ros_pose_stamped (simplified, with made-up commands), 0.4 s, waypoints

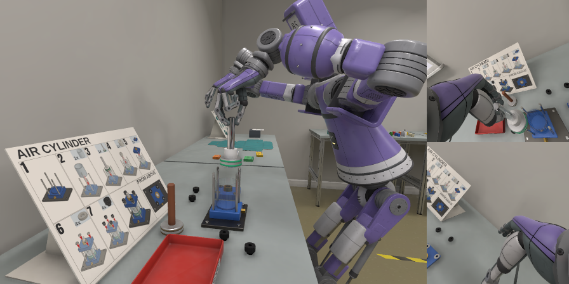R 496 -80 338, 0 0 -100, 100 0 0, 96, tips 15 -12 123, 21 106 124, 4 106 125, -13 107 122. L 472 333 300, 0 1 -100, -98 -19 0, 12, tips 15 -33 124, 24 -59 125, 7 -59 125, -10 -43 56. Base. Camera 505 1025 350, 2 -99 -16, -100 -2 0
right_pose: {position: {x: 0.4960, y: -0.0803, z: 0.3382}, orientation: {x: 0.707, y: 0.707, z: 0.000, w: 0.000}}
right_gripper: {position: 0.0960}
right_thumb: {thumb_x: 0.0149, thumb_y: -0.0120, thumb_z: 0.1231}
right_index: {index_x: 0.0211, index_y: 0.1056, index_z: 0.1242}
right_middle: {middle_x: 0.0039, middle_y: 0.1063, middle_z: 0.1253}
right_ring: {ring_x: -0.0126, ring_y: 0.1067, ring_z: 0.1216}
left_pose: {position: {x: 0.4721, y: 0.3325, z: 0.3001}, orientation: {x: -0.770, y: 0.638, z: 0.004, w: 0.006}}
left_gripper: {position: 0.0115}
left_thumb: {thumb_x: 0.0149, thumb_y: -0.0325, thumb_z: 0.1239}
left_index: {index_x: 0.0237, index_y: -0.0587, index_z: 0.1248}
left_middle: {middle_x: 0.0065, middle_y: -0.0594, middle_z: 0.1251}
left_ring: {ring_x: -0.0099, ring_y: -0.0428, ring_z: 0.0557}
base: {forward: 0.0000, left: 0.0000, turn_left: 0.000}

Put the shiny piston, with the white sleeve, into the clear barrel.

right_pose: {position: {x: 0.4960, y: -0.0806, z: 0.3384}, orientation: {x: 0.707, y: 0.707, z: 0.000, w: 0.000}}
left_pose: {position: {x: 0.4812, y: 0.2857, z: 0.2681}, orientation: {x: -0.615, y: 0.788, z: -0.001, w: -0.001}}
left_gripper: {position: 0.0000}
left_thumb: {thumb_x: 0.0161, thumb_y: -0.0521, thumb_z: 0.1169}
left_index: {index_x: 0.0219, index_y: -0.0497, index_z: 0.1213}
left_middle: {middle_x: 0.0059, middle_y: -0.0494, middle_z: 0.1201}
left_ring: {ring_x: -0.0099, ring_y: -0.0425, ring_z: 0.0560}
base: {forward: -0.0001, left: 0.0001, turn_left: 0.000}
